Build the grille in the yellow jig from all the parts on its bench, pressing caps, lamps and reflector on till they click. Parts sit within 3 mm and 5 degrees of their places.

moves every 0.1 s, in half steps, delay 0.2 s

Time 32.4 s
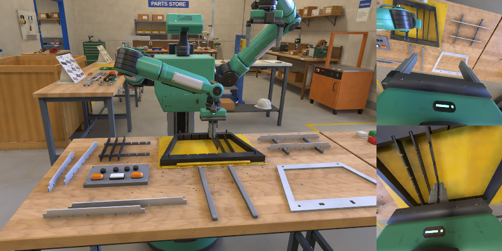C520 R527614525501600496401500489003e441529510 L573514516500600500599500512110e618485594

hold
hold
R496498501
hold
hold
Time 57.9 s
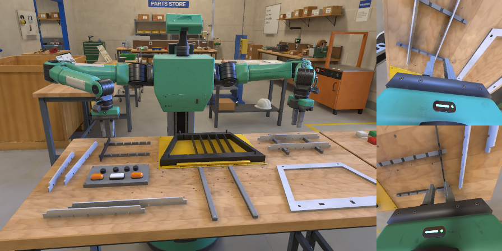C520 R409613519501600500401501488024e335549573 L624602527500600500527500404024e653548615

L516552504498514500500
L505526505
hold
L498498502
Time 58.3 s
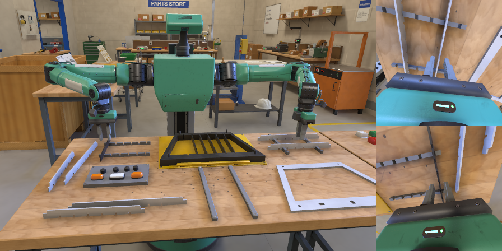C520 R407617519500600500401501488024e334551575 L630616528499600500511500401024e654552618

hold
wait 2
L498496502
R502500502 L497496504
hold
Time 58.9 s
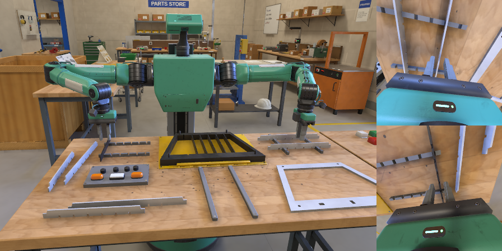C520 R407616519500600500401500488024e334551575 L630616528499600500511500401024e654552618

R500498502 L500498502
hold
hold
R500518502
R500536502 L500498502
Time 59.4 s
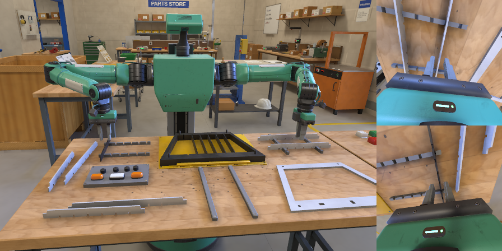C520 R407616519500600500401500488024e334551575 L630616528499600500511500401024e654552618

R498540502
R498534500
R500520502
hold
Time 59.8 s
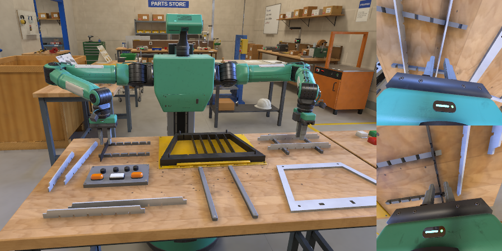C520 R407624519500600500401500488024e334552574 L630616528499600500511500401024e654552618

hold
R500498502500500500476
hold
hold
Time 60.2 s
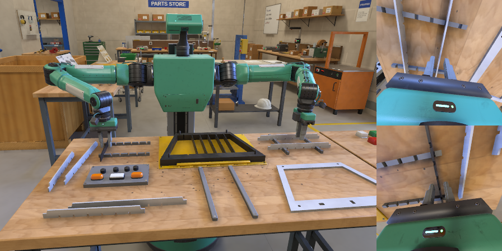C520 R407625519500600500401500488024e335552574 L630616528499600500511500401024e654552618

hold
hold
hold
R498474502
R502446502
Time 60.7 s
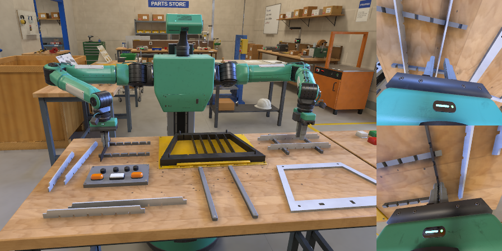C520 R407625519500600500401500488003e335552574 L630616528499600500511500401024e654552618

R516428502
R536426503
R568448504498500500500e527452441
R596476506e543446411
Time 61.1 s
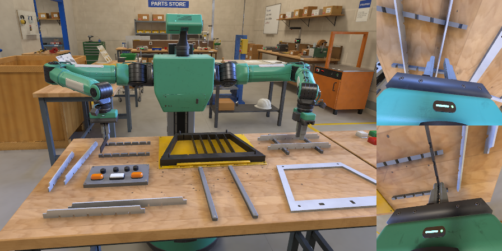C520 R409614519500600500401500488003e334551574 L630616528500600500511500401024e654552618

R610490506e558450395
R614498506e570454391
R612500506498500498500e580458396
R610498508e591460402
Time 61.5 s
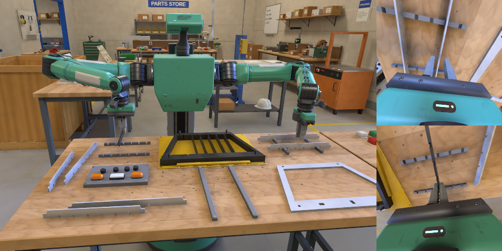C520 R433609520500600499401500488003e348538551 L630616528500600500511500401024e654552618

R610500508498500498500e598466407
R610500506e603472414
R612498506498500498500e610478421
R612498506e613482429
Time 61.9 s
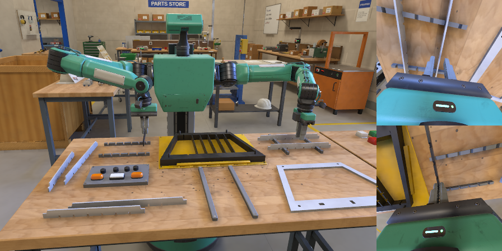C520 R455609521500600498401500488003e363531535 L630616528499600500511500401024e654552618

R610500506498500498500e614488440
R608500506e617492448
R602502507496498497500e609496459
R590510505
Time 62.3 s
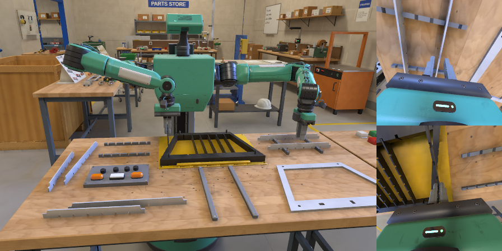C520 R480608521500600497401500488003e388527519 L630616528499600500511500401024e654553618

R560524505
R528532502
R506524501
hold
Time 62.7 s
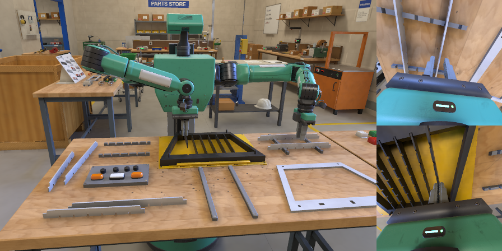C520 R497612522501600496401500488003e409527512 L630616528499600500511500401024e654552618

hold
hold
R500504502
R500512502500502500500
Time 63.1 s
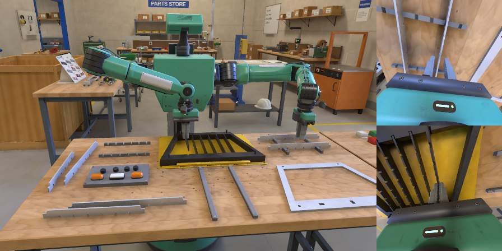C520 R497614522501600496401501488003e410529511 L630616528499600500511500401024e654552618

R498514502
R497510504 L498500502
R497506506 L498514500500500498500
R497506506500500500500 L500530500
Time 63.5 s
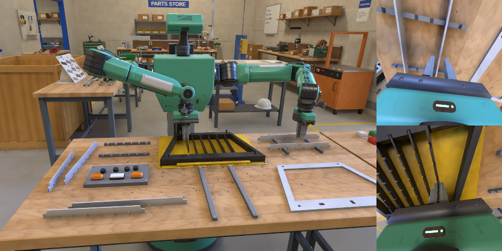C520 R497617522501600496401500488003e411531510 L630616528499600500511500401024e654552618

R499508504504500501500 L500534500
R500512502508500501500 L498530500500500500476
R498516502 L498516502
R498520500 L498504502
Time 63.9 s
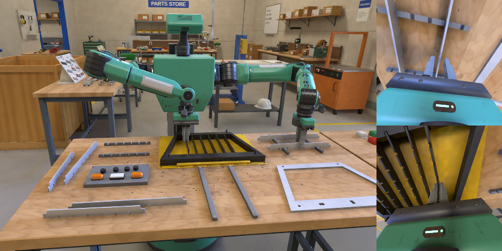C520 R497619522500600498401500488003e411532510 L630622528500600500511500401022e654553617

R498518500
R500514502
hold
R498500502
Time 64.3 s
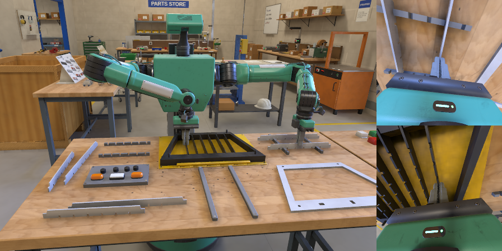C520 R497623522500600500401500488003e412535509 L630624528500600500511500401003e654553617

hold
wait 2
R498498502500500500521
hold
hold
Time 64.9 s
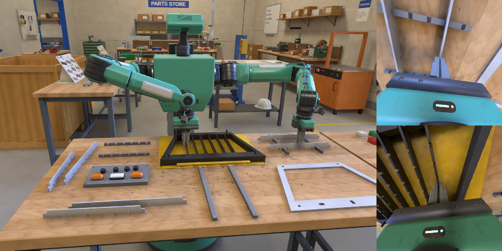C520 R497624522500600500401500488009e412536509 L630624528500600500511500401003e654553617

hold
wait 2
R498476502e499482504 L497478504
R494454499e491470509 L495452503
R475444494e465468515 L482432501
